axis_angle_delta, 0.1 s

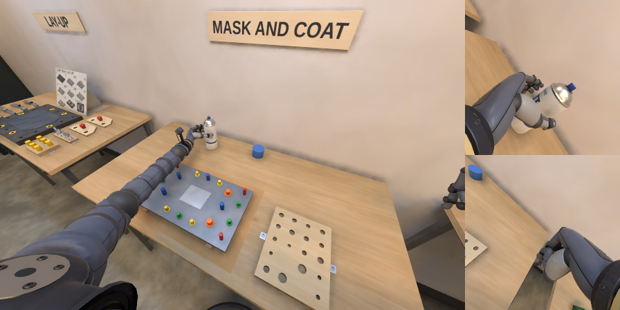R 461 -370 277, 0 0 -100, 100 0 0, 0, tips 21 44 80, 18 47 124, 6 43 75, -10 40 66, -23 39 59. L 790 383 121, 78 -62 -10, -62 -78 0, 80, tips 15 0 124, 21 -94 126, 4 -95 125, -12 -95 122, -28 -96 106. Base. Head 18 41. Camera 131 26 594, 71 23 -66, 31 -95 0

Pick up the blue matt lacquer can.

right position: 0.0 0.0 0.0; thumb: 0.0 0.0 0.0; index: 0.0 0.1 0.1; middle: 0.0 0.0 0.0; ring: 0.0 0.0 0.0; little: 0.0 0.0 0.0
left position: 2.1 -1.7 -0.4; rotation: 0.44 0.35 0.82 0.2; gripper: 8.0; middle: 0.0 0.0 0.0; ring: 0.0 0.0 0.0; little: 0.0 0.0 0.0
base: 0.0 0.0 0.0
